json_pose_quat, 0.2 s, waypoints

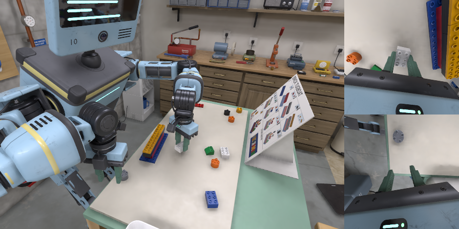R 351 -250 99, 0 -1 -100, 96 27 0, 44. L 482 30 51, 0 1 -100, -90 43 1, 31. Base. Camera 661 -563 571, -30 80 -52, 93 37 3
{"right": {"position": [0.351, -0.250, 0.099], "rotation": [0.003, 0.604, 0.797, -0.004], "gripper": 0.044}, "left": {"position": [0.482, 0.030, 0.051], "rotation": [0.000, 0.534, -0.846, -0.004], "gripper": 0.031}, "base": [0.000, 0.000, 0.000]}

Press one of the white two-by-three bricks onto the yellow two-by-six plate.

{"right": {"position": [0.350, -0.250, 0.099]}, "left": {"position": [0.457, 0.024, 0.071], "rotation": [0.001, 0.581, -0.814, -0.004], "gripper": 0.000}}
